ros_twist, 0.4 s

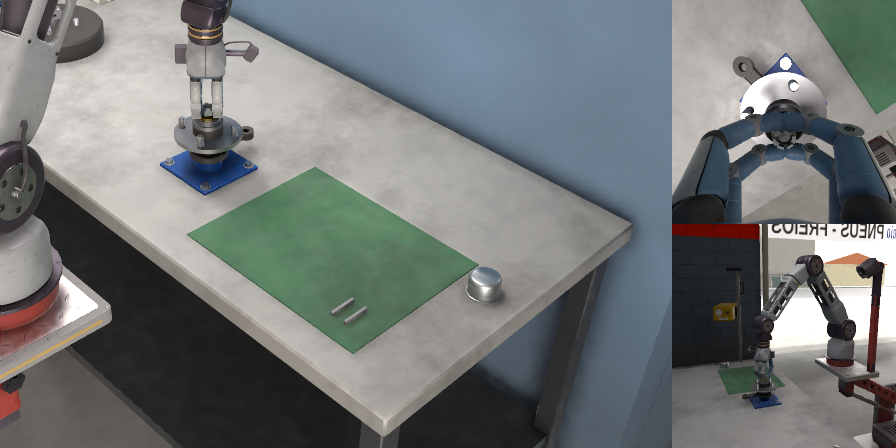R 765 150 115, 0 0 -100, -66 -76 0, 0, tips 19 -5 130, 18 3 130, -18 6 130, -18 -5 130. Base. Camera -210 -1051 1049, 59 53 -61, 70 -72 5

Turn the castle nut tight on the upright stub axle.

twist: {linear: {x: 0.000, y: 0.000, z: 0.000}, angular: {x: 0.00, y: 0.00, z: -0.70}}
gripper: {position: 0.018}
thumb: {thumb_x: 0.000, thumb_y: -0.039, thumb_z: 0.007}
index: {index_x: 0.000, index_y: 0.044, index_z: 0.007}
middle: {middle_x: 0.000, middle_y: 0.043, middle_z: 0.007}
ring: {ring_x: 0.000, ring_y: -0.041, ring_z: 0.008}
cmd_vel: {linear: {x: 0.000, y: 0.000}, angular: {z: 0.000}}
